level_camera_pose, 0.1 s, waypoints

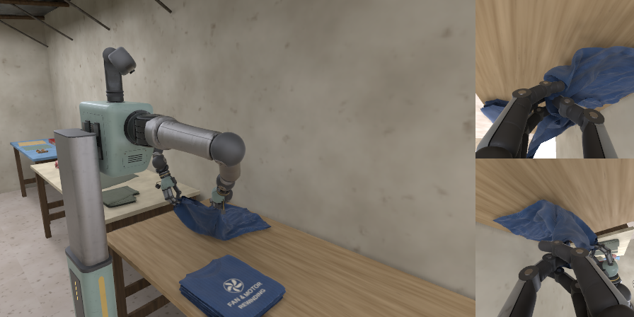R -79 538 1286, -15 70 70, -98 -1 -20, 0, tips 0 11 138, 23 -14 138, 0 21 152, -23 -14 139. L -329 625 1512, 40 90 -18, 50 -5 86, 2, tips 0 3 140, 23 5 140, 0 -16 148, -23 -6 145. Base. Camera 804, 0 24 97, 100 -1 0
R480634571485570570402499480000t500500500i500500500m500500500r500500500 L418656628540590482550495586002t500500500i500500500m500500500r500500500 B500500500

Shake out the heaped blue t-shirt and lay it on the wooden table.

R480634571485569570402500480000t500515489i500501500m500464484 L416646632543588481547496588000t500482489i500501500m500523491r500512494
